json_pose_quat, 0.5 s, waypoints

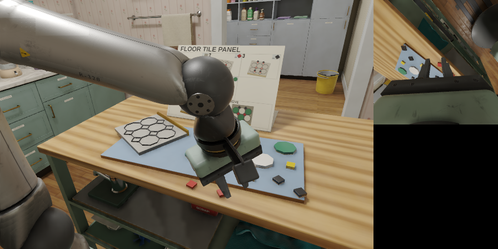R 239 -326 106, 31 -11 -94, -69 66 -30, 28. Camera -94 -420 411, 78 43 -45, 46 -89 -7
{"arm": {"position": [0.239, -0.326, 0.106], "rotation": [0.123, -0.397, 0.902, -0.115], "gripper": 0.028}}

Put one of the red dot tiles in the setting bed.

{"arm": {"position": [0.267, -0.307, 0.094], "rotation": [0.052, -0.644, 0.751, -0.138]}}
